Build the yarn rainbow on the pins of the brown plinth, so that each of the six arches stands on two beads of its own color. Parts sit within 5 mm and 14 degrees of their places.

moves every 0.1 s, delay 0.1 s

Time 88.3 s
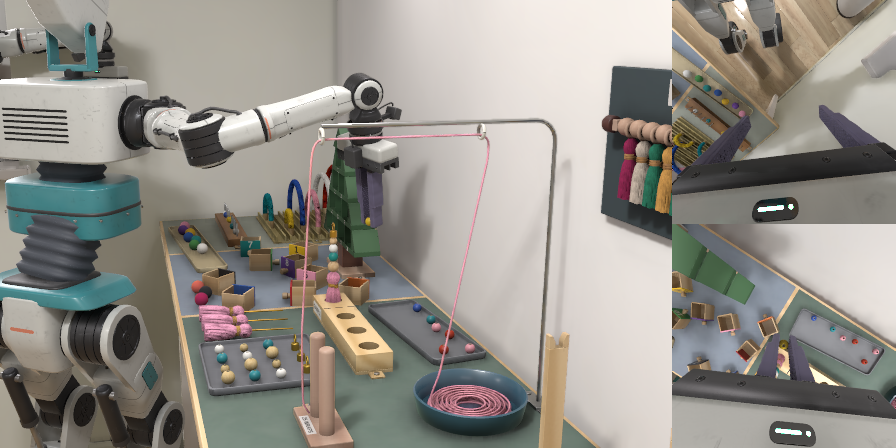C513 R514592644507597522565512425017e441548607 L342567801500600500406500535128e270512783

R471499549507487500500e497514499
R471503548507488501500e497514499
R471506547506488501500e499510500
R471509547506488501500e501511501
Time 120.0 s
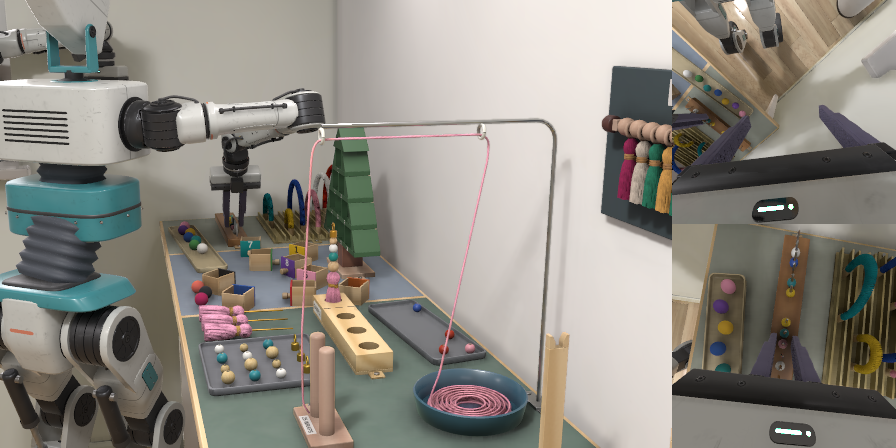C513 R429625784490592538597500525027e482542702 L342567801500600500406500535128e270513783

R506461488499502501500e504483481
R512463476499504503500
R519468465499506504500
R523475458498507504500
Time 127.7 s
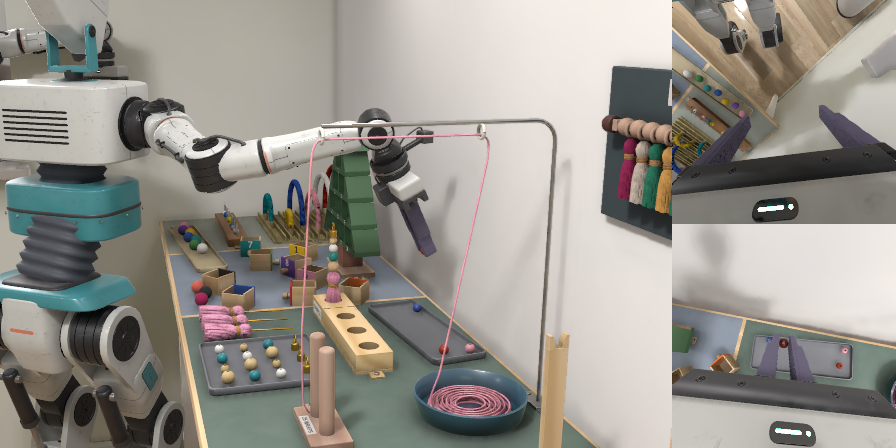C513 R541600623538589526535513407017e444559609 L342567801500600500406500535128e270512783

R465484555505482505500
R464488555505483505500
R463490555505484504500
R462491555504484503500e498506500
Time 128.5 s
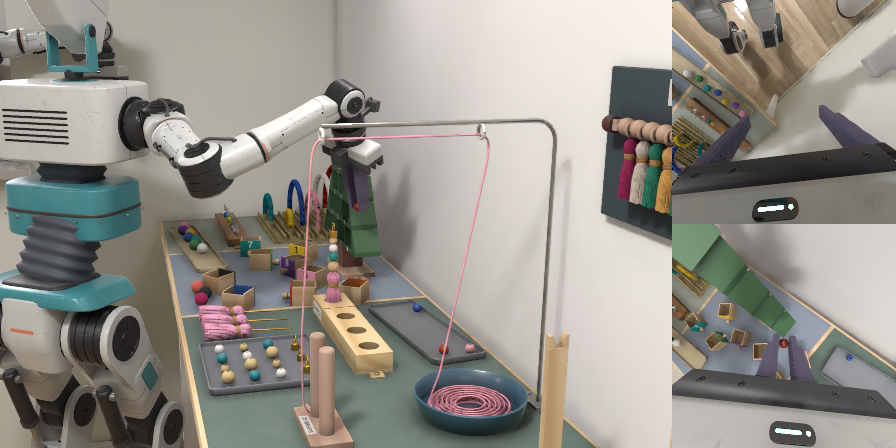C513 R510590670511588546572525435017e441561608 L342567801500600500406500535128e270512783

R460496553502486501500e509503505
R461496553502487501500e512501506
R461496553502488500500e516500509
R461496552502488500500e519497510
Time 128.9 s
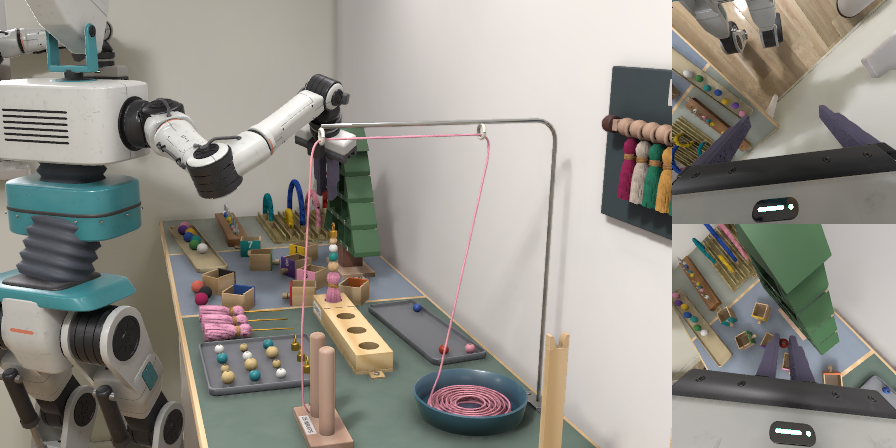C513 R492588692501588548583526451017e444561610 L342567801500600500406500535128e270512783

R461496552501488500500e524494513
R461496552501489499500e529493519
R462495553501489498500e533490524
R463496552502489498500e535490530
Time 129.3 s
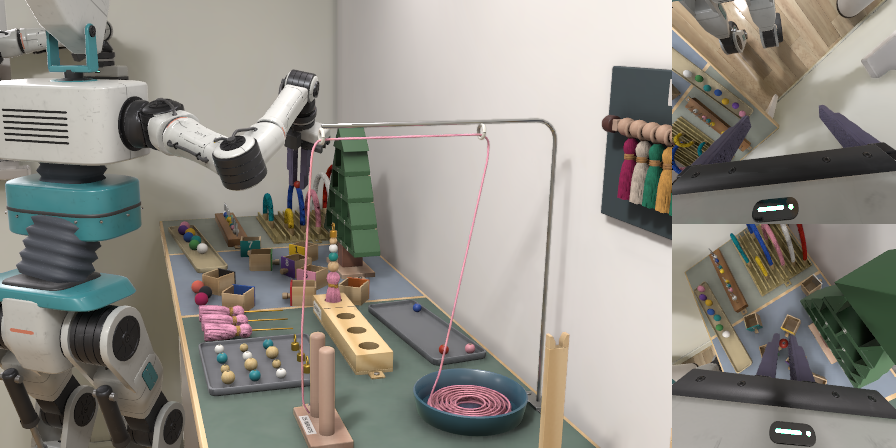C513 R473587718494588548591524468017e459557619 L342567801500600500406500535128e270512783

R463496552502490498500
R464496553501491498500
R465496553501491497500
R466496554501491497500
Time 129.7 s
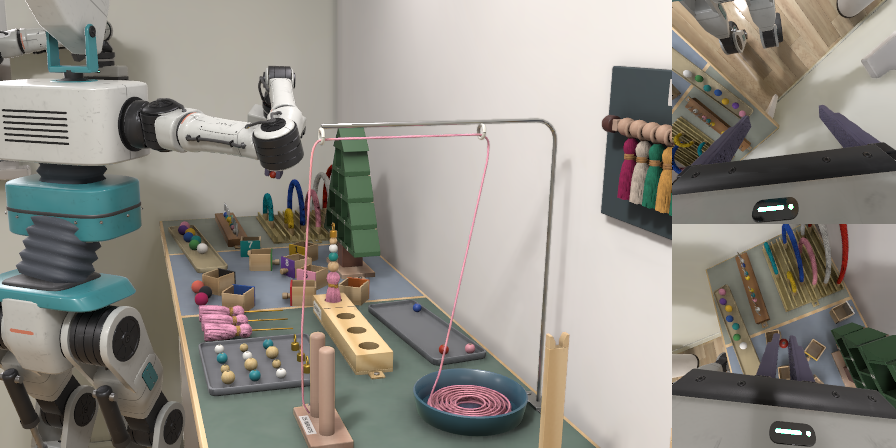C513 R459585738490588547596522480017e472552632 L342567801500600500406500535128e270512783

R467497554502491496500
R468498555502491496500
R469498556502492496500e513486570
R470500556501492496500
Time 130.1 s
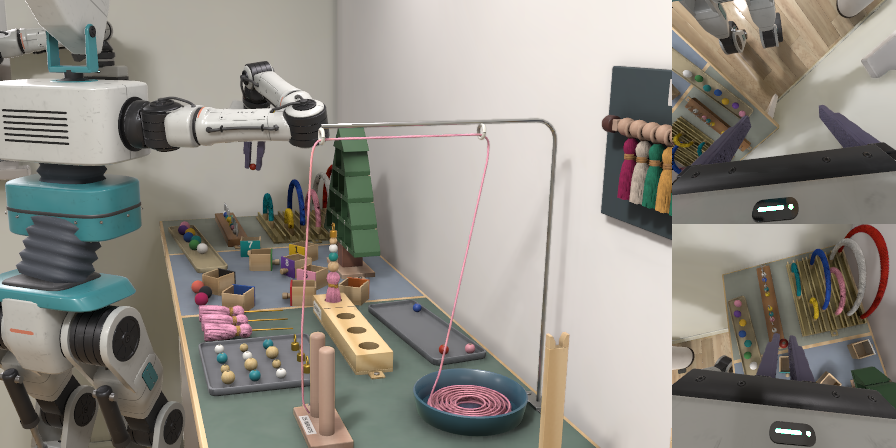C513 R443584764489588546599515495017e485544669 L342567801500600500406500535128e270512783

R472502557502492496500
R474505557502493496500
R476509557502493496500
R478514557502493496500
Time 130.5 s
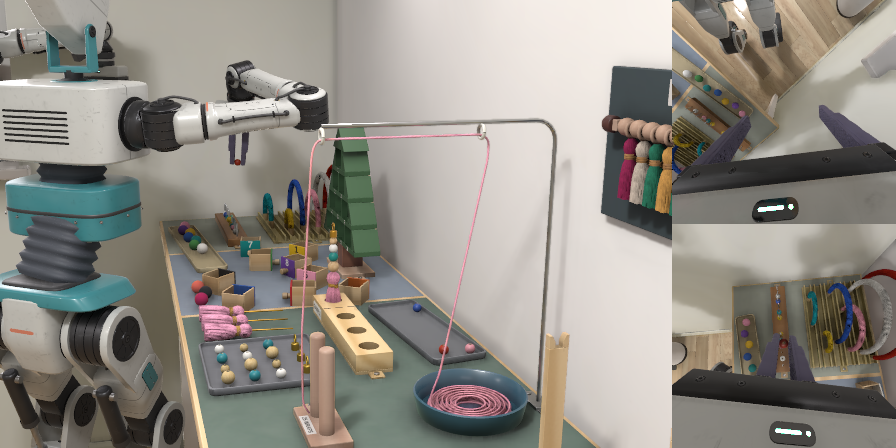C513 R432586786488588546599510505017e484541692 L342567801500600500406500535128e270512783

R482518554503494496500e482501547
R485521549503495496500
R487525545502495497500
R489529544502495498500
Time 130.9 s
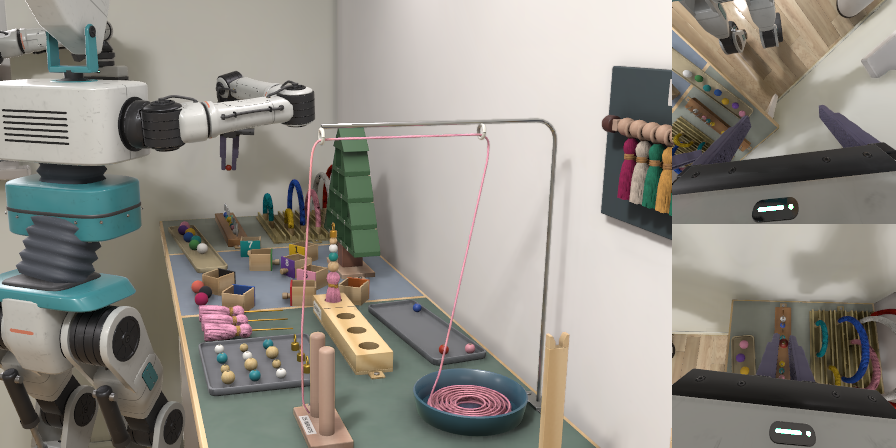C513 R423594808489588547599505515017e476541714 L342567801500600500406500535128e270512783

R491533542503496498500
R492536539503496498500
R493536535502496498500
R495535530502497498500
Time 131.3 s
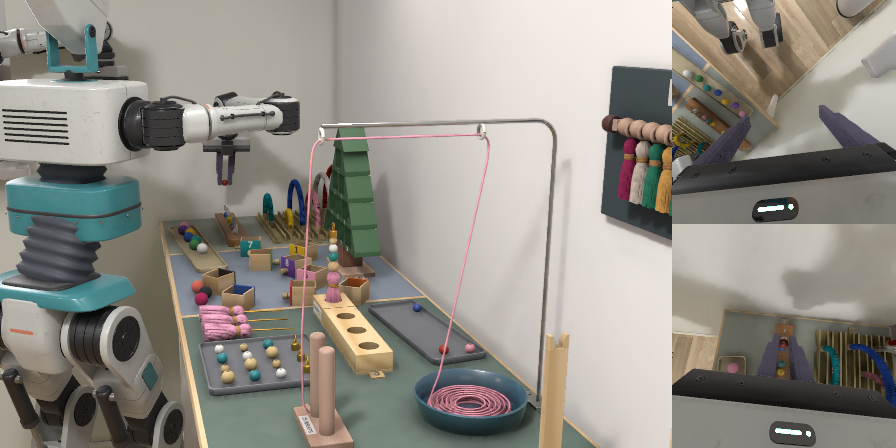C513 R418609826487587548597502522017e467548728 L342567801500600500406500535128e270512783

R498527522
R500517514501499499500
R502508506
hold
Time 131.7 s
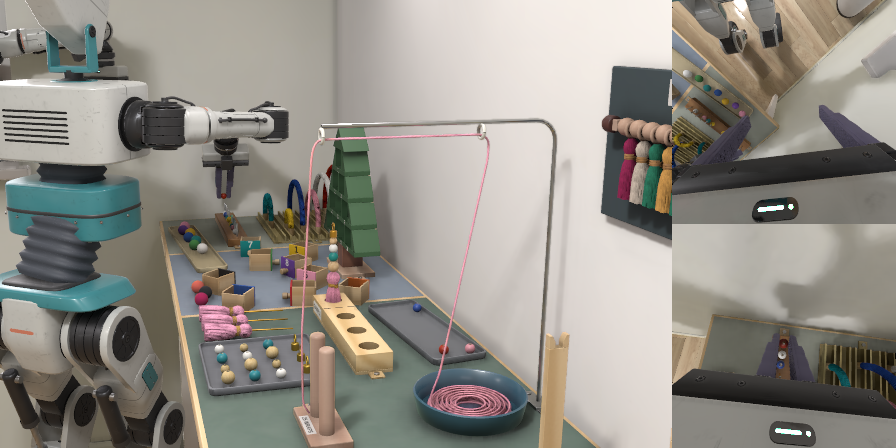C513 R416619834487587548597500525017e460554735 L342567801500600500406500535128e270512783

hold
hold
R501500501
hold
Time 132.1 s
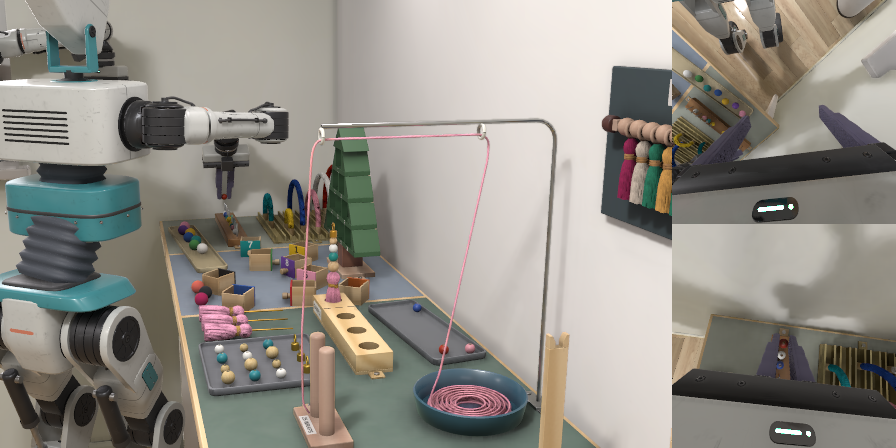C513 R416619834488587548597500525017e460555735 L342567801500600500406500535128e270513783

R500502500
R500506499
R501509499
R501510500
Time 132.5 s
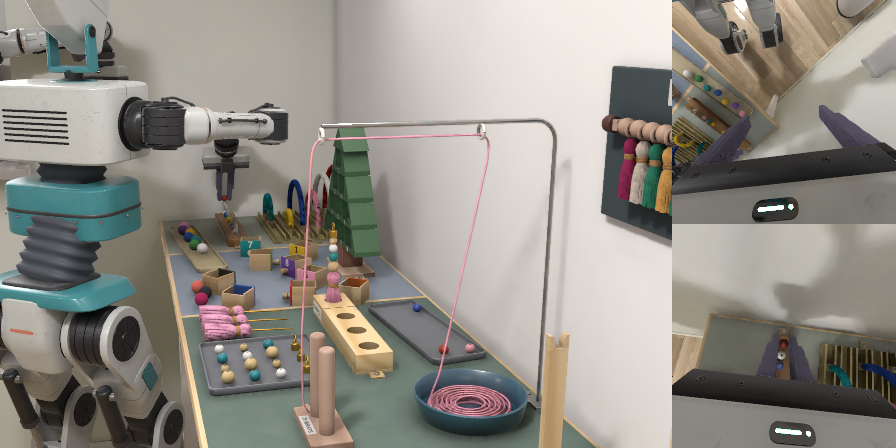C513 R416621834488587548597500525017e460555735 L342567801500600500406500535128e270513783

R500512501
R499516500
R500517500
R501515500
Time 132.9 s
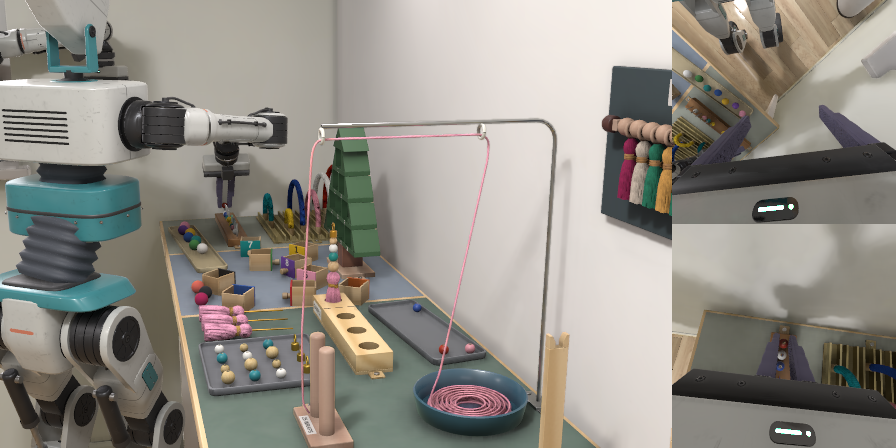C513 R416627834488587548597500525017e459558735 L342567801500600500406500535128e270513783

R500509500500500500510
hold
R500501500
hold
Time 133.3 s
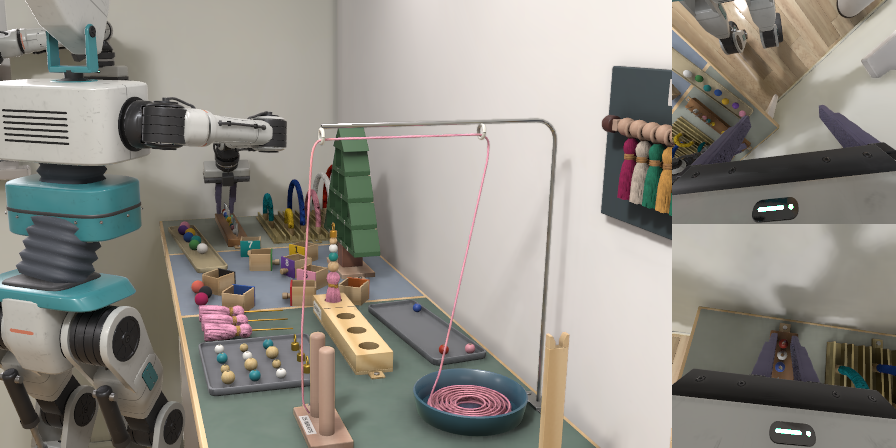C513 R417630834488587548597500525027e458560735 L342567801500600500406500535128e270513783

R500500500
hold
hold
R500486500
R500471499
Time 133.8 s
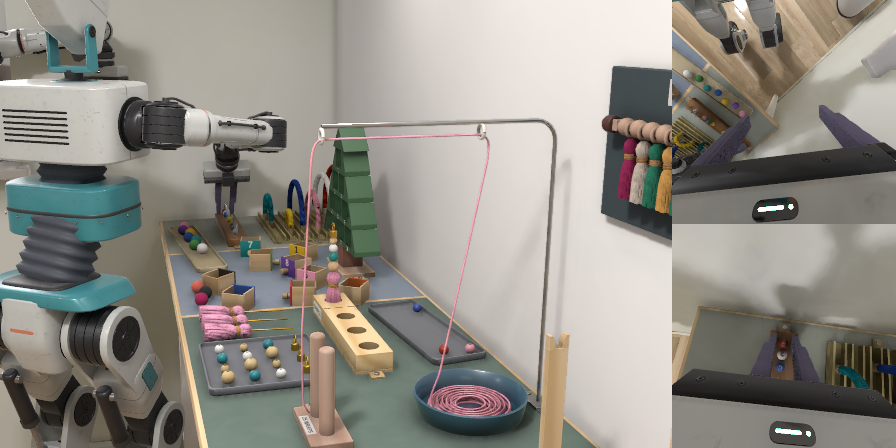C513 R417630834488587548597500525027e458560735 L342567801500600500406500535128e270513783

R501461496e506478498
R503457491499500499500e508475495
R507455482498499498500e513474490
R511456473497499497500
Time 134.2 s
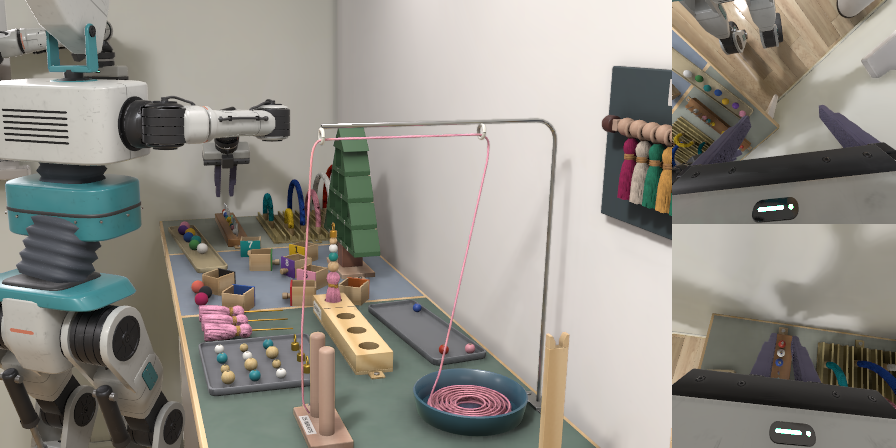C513 R417615832488587548597499525027e461552734 L342567801500600500406500535128e270512783

R513460465497499496500
R515465459496498496500
R518471455496498496500
R519474454496498496500
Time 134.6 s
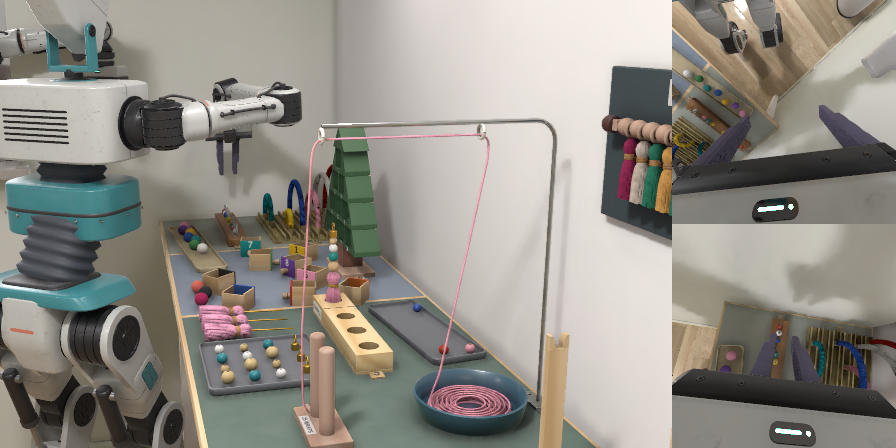C513 R423597818492589544596495527027e469542725 L342567801500600500406500535128e270512783

R520478452496499496500
R520481451496499496500
R521485450496499496500
R522487449496498496500
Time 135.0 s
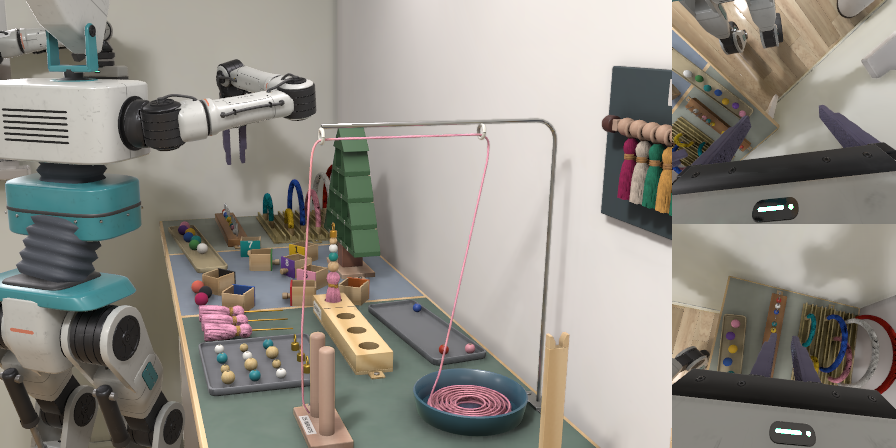C513 R432586794497592540595490529027e480537706 L342567801500600500406500535128e270512783

R523489449497498496500
R524492449497499497500
R524494448496499497500
R524495448496499497500
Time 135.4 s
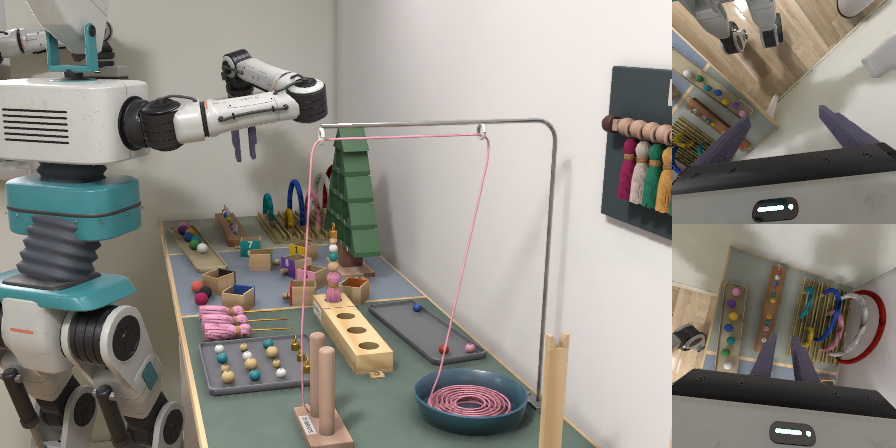C513 R441582775501593537594486531027e484537691 L342567801500600500406500535128e270512783

R525497449497499497500
R526498449497499497500
R526500449496499498500
R525501449496499498500
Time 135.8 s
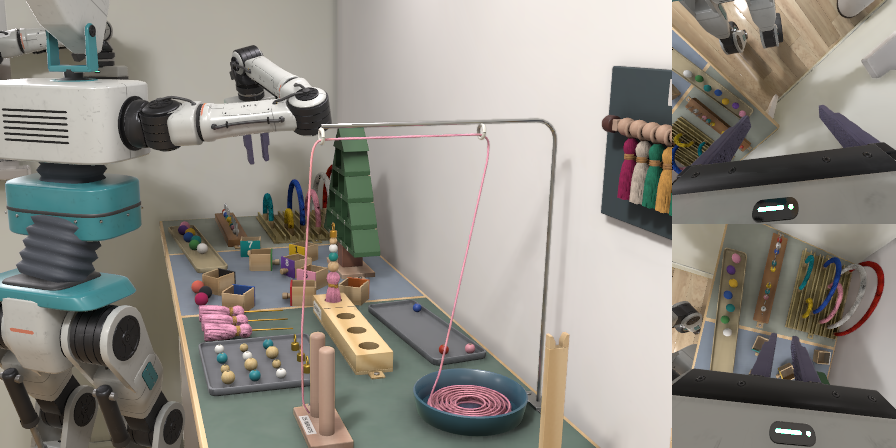C513 R452580752505594534593483533027e485541669 L342567801500600500406500535128e270512783

R526503450497499498500
R527504450497499498500e482520451
R527505449496500499500e479523455
R527506450496500499500e477524459 Le500497499
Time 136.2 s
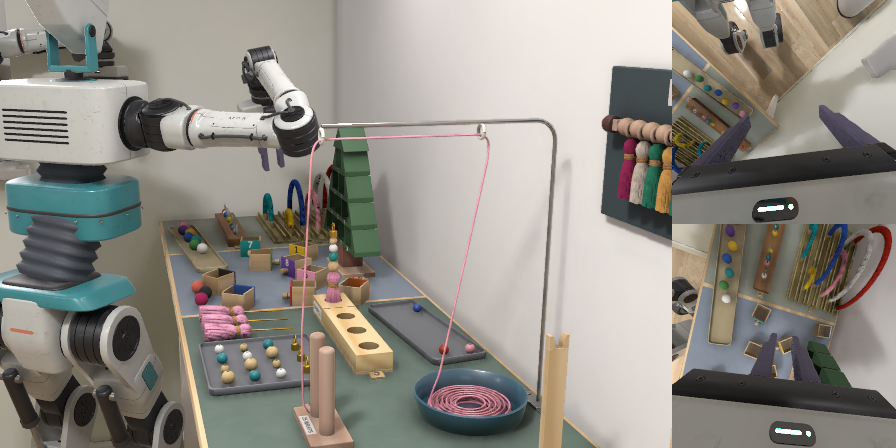C513 R463581730507595531592482535027e479549645 L342567801500600500406500535128e270513783

R527506451496499499500e473518461
R527508451496499499500e468509459
R528510450495500498500e463498457
R526508454496500498500e463489463
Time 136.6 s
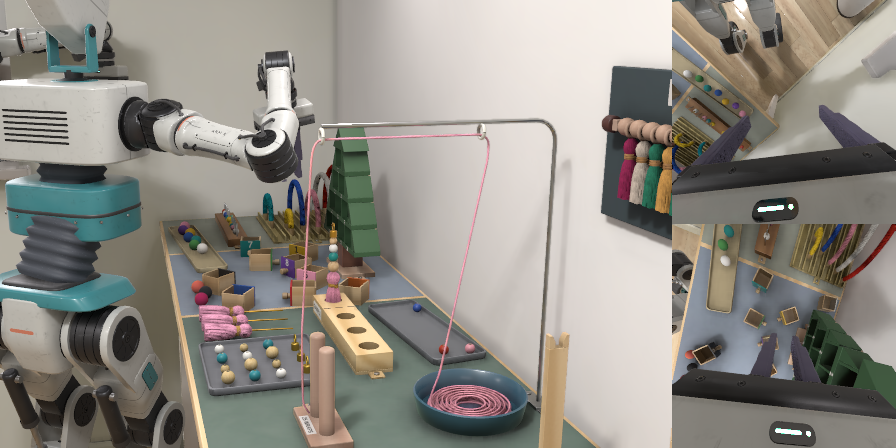C513 R474583708508596526591483537027e467557627 L342567801500600500406500535128e270512783

R516505472497500499500e478492479
R506502491e494496495
hold
hold
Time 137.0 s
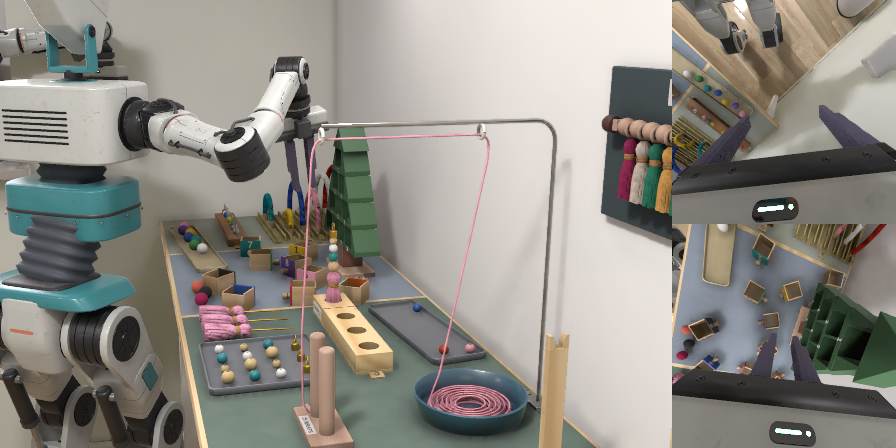C513 R482586696509597522591483538027e456554616 L342567801500600500406500535128e270512783

R511505480498500500500e485493488
R524509460496500499500e473491480
R529511451496500499500e474497484
R529512452495499499500e480504488
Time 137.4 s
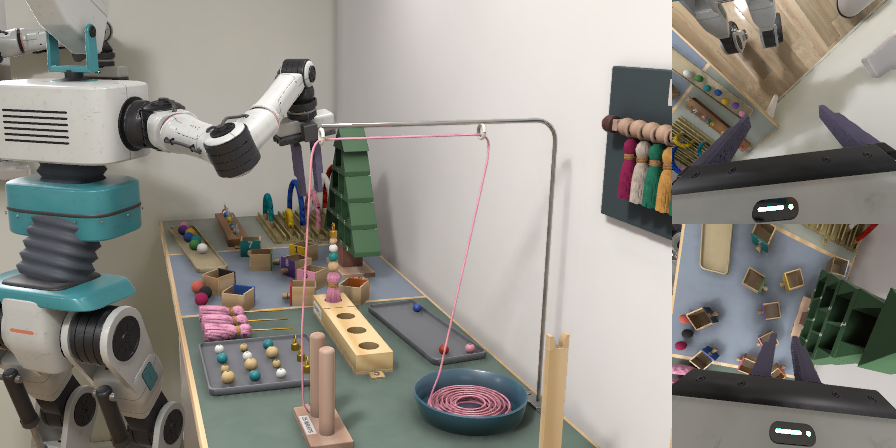C513 R488588684510598518591484539027e448552610 L342567801500600500406500535128e270512783

R528514453494499499500
R528514453494500499500
R529514453494500499500
R529515452493499499500e494498497
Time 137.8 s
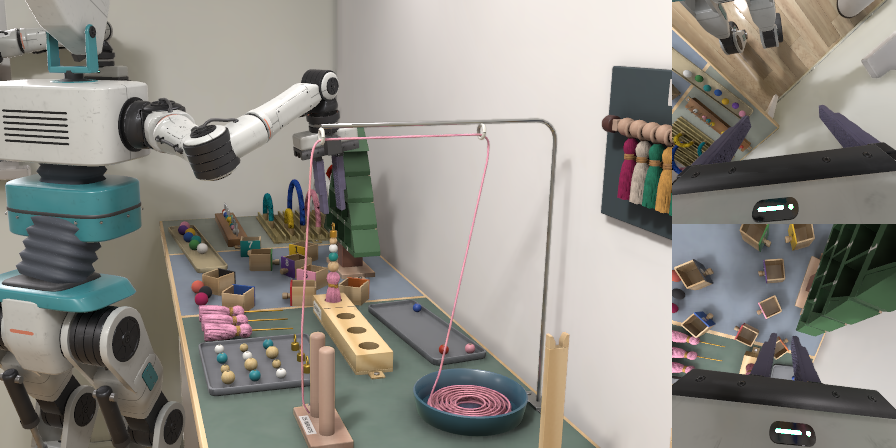C513 R501594663510599511590486541027e442552607 L342567801500600500406500535128e270512783

R529516452492499499500e498497499
R529517453491500499500e502497501
R529517454491500498500e503496501
R529517454491499498500e504496502
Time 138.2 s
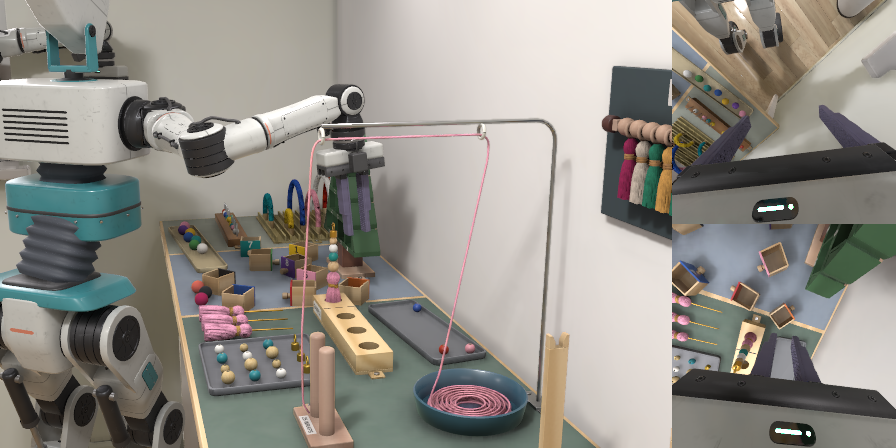C513 R512600645510599501590490543027e442551607 L342567801500600500406500535128e270512783

R528517453490498497500e506497503 Le501501501
R529517453489498497500e507497504
R528518453489498497500e509499505
R528519453489498496500e510499505
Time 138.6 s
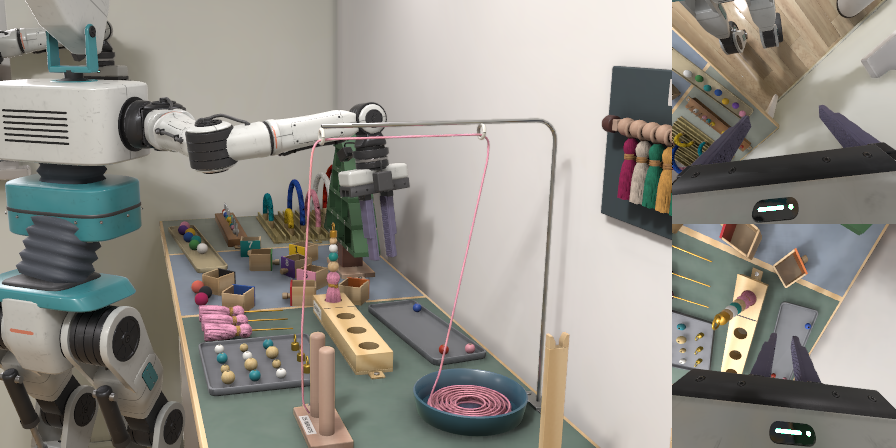C513 R524608624513598488589494546027e444550608 L342567801500600500406500535128e270512783

R528519453488497495500e508501505 Le499502500
R526519452487497495500e508503505
R526520452487497494500e507505505
R525520452487496493500e506508504
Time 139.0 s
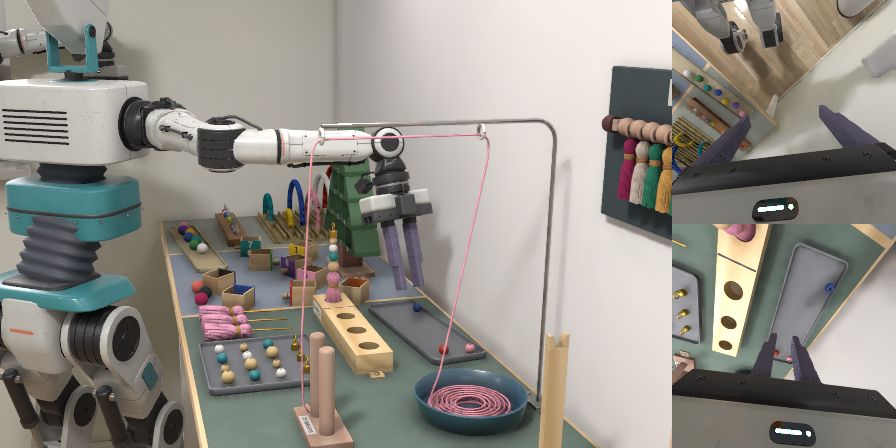C513 R535616602518594472587498550027e448550611 L342567801500600500406500535128e270513783

R524519456488495493500 Le500497499
R521517461490496494500
R515512473493497495500
R509507486496498496500
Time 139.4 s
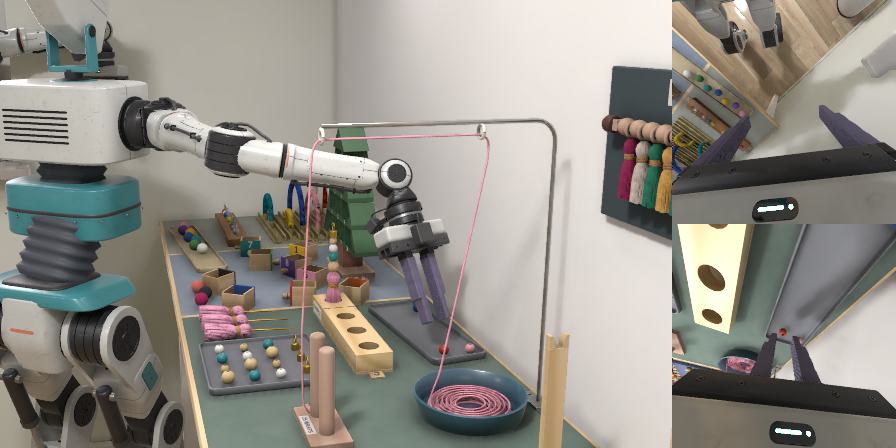C513 R544625582528586457584500555027e452553613 L342567801500600500406500535128e270512783

R506503494498499498500
R503502497499500499500
R502502499
hold
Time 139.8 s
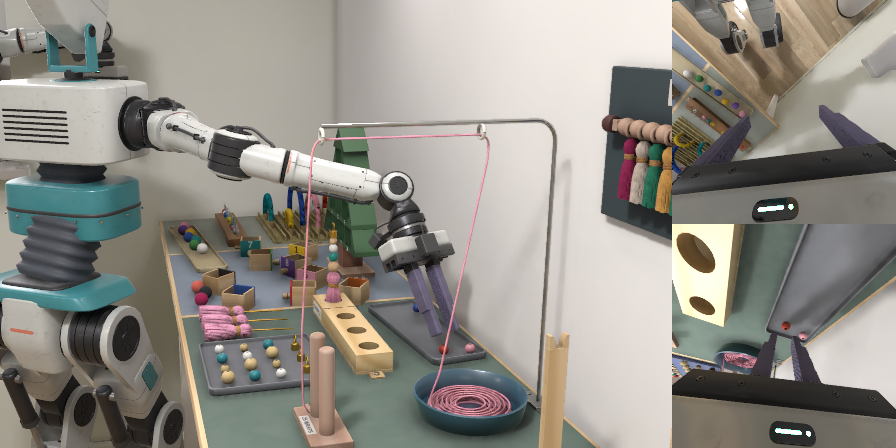C513 R547627577531583454583500556027e453555614 L342567801500600500406500535128e270512783

hold
hold
hold
R500510501e500508501
R501520500e503512504
